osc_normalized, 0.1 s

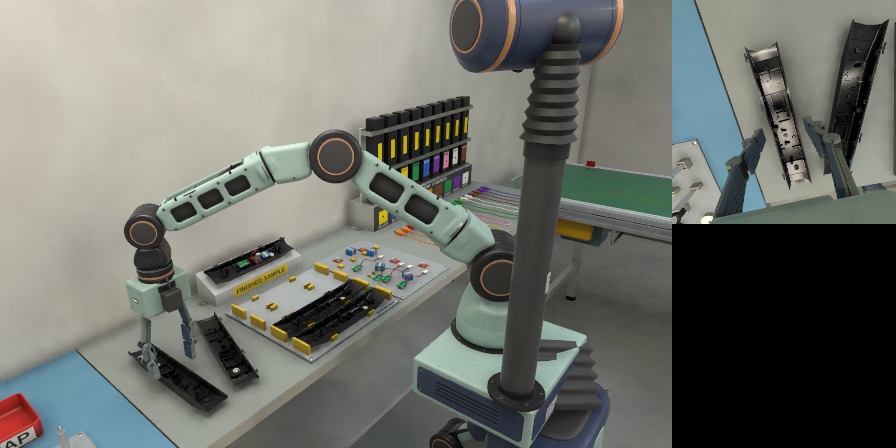R 485 432 856, 0 0 -100, 3 -100 0, 68. Base. Camera -306 800 1448, 63 -68 -37, -74 -67 -3

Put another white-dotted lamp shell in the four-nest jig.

[-0.002, 0.000, -0.040, -0.002, 0.000, -0.004, 0.01, 0.000, 0.000, 0.000]
